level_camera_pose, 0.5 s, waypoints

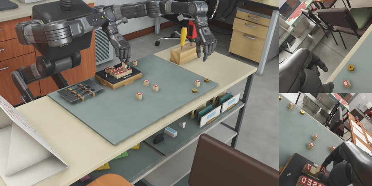R -43 684 1407, 8 99 -8, 65 -12 -75, 5, tips 15 32 124, 16 60 125, 6 44 63, -10 42 56, -22 42 51. L 318 628 1372, 0 100 -1, -42 1 91, 15, tips 15 -26 124, 15 -68 125, 6 -43 74, -10 -41 66, -22 -39 59. Base. Camera 793, 2 52 85, 100 -4 0
R489671602508599492565488425005t500500500i500500500m500500500r500500500l500500500 L579657593500600499458501591015t500500500i500500500m500500500r500500500l500500500 B500500500

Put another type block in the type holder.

R478677613510599490569486429000t501514495i502486495m500501499 L580657593500600499458501591015i500501500l500500499
